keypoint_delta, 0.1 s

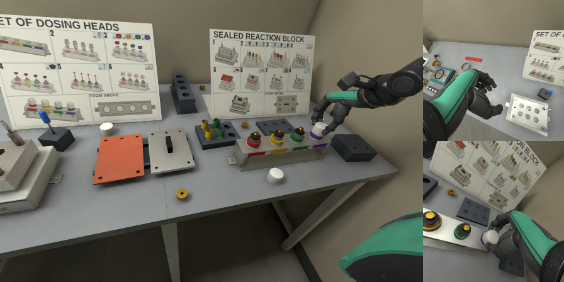R 350 286 419, 0 100 1, -5 -1 100, 28, tips 14 25 124, 25 67 125, 5 70 125, -10 43 56, -22 42 51. L -565 54 212, 35 93 11, 80 -23 -55, 44, tips 15 -17 124, 21 -76 125, 4 -76 125, -12 -76 122, -28 -78 110. Base. Head -26 30. Camera 391, 7 67 74, 99 -10 0

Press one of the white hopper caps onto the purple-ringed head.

R501503502500500493499501502t500499500i500502500m500501500r500500500l501499500 L500500501497502502504500497t500501500m500500500r500500500l500500500 B500500500
